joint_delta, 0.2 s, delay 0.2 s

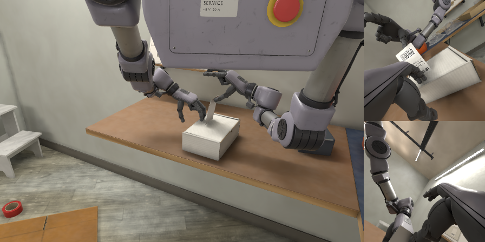R joints 6 -3 74 -76 65 74, 503 -16 1055, 41 80 -44, 20 39 90, 96, tips 16 -7 124, 26 105 124, 5 106 126, -11 40 66, -27 38 59. L joints 43 2 22 -130 87 60, 531 59 902, -6 -25 -97, 26 93 -26, 73, tips 15 -3 124, 24 -90 125, 5 -92 125, -11 -40 66, -27 -38 60. Torso joints 587. Base. Camera -459 72 1350, 91 3 -42, 4 -100 2

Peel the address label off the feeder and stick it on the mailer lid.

R502496508492497509499t500500500i500500500m500500499l500500500 L496498504491495505499t500500500i500501500m500503501r500500500l500500500 B500500500
